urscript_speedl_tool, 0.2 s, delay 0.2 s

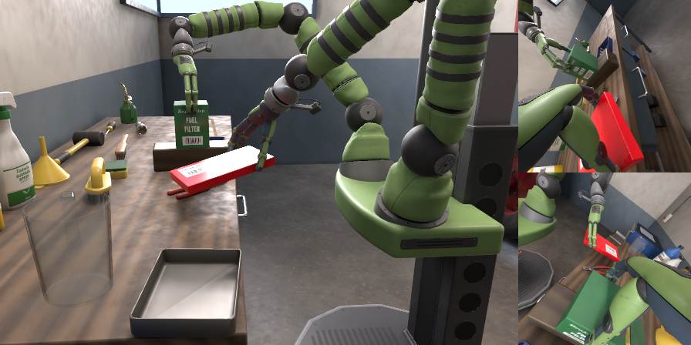R -207 186 1305, 0 100 0, 20 0 -98, 95, tips 16 -11 146, 23 99 144, 6 99 144. L -31 271 1003, -38 91 -18, 47 2 -88, 118, tips 16 27 141, 23 -115 140, 6 -115 141. Camera 374, 0 29 96, 100 0 0

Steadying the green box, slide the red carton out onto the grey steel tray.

speedl(in_tool([0.000, 0.000, 0.000, 0.00, 0.00, 0.00]), a=5) # right
rq_move(82) # right
set_thumb([0.000, 0.000, 0.000]) # right
set_index([0.000, 0.000, 0.000]) # right
set_middle([0.000, 0.000, 0.000]) # right
speedl(in_tool([-0.132, 0.189, 0.057, -0.18, -0.02, -0.33]), a=5) # left
rq_move(13) # left
set_thumb([0.000, 0.000, 0.000]) # left
set_index([0.000, 0.000, 0.000]) # left
set_middle([0.000, 0.000, 0.000]) # left
